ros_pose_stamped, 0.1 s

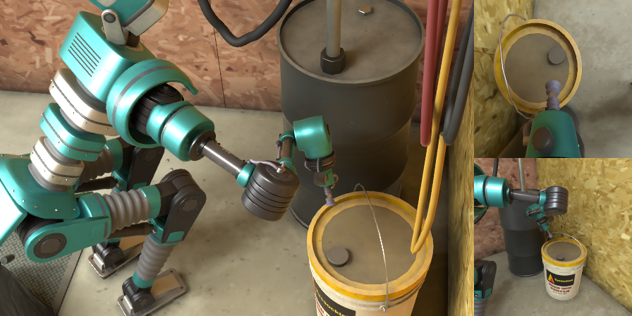R 402 -427 480, -13 -50 -86, -92 39 -9, 40. Camera -250 -1180 1831, 32 57 -76, 82 -57 -9
pose: {position: {x: 0.4023, y: -0.4274, z: 0.4799}, orientation: {x: 0.521, y: -0.811, z: 0.181, w: 0.198}}
gripper: {position: 0.0400}

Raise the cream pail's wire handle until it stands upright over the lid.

finished: true
